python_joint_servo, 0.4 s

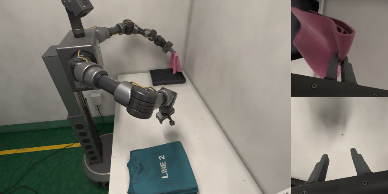R joints 89 54 -117 105 -44 1 25, 492 -316 143, 10 33 -94, -91 -34 -22, 49. L joints 94 40 -118 63 -19 -6 23, 816 411 291, 78 -8 -62, 61 -6 79, 9. Torso joints 856. Base. Camera 249 -970 875, 14 78 -61, 98 -20 -3
right.servo_j([1.552, 0.948, -2.051, 1.824, -0.773, 0.017, 0.441])
right.gripper.move(0.049)
left.servo_j([1.637, 0.699, -2.066, 1.094, -0.339, -0.097, 0.404])
left.gripper.move(0.009)
torso.move(0.856)
base.move(0.000, 0.000, 0.000)

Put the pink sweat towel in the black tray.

left.servo_j([1.576, 0.669, -2.052, 1.025, -0.237, -0.111, 0.376])
left.gripper.move(0.005)
